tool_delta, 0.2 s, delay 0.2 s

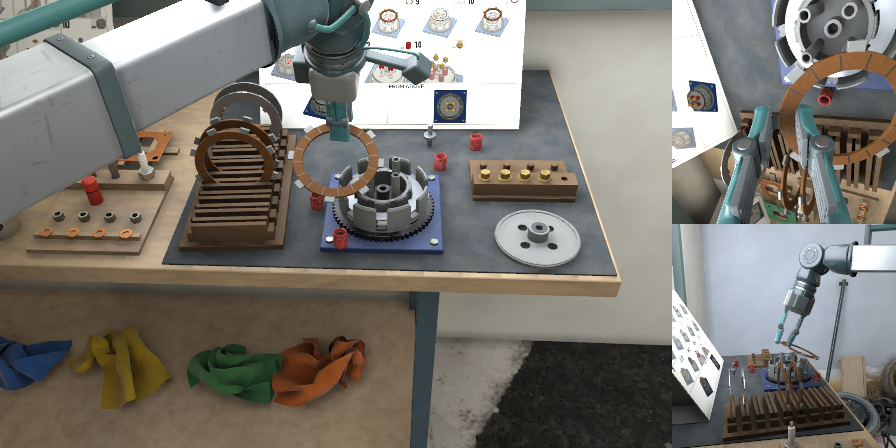R -17 443 698, 1 92 38, -16 38 -91, 19. Base. Camera 581, -3 66 75, 100 5 0

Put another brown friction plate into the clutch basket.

R546484532461504492481 B500500500
